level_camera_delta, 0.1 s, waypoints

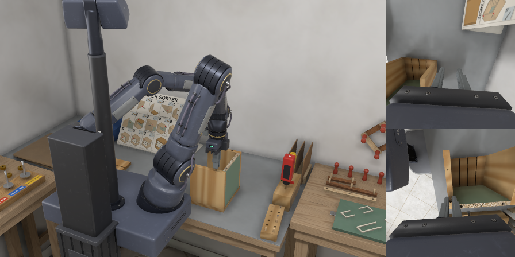R 89 808 1358, 0 100 0, 43 0 90, 6. L 65 809 1651, -2 100 0, 43 0 90, 30. Base. Camera 1019, 0 43 90, 100 0 0

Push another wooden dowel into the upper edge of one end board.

R500507500500499500494 L500500500500501499500 B500500500
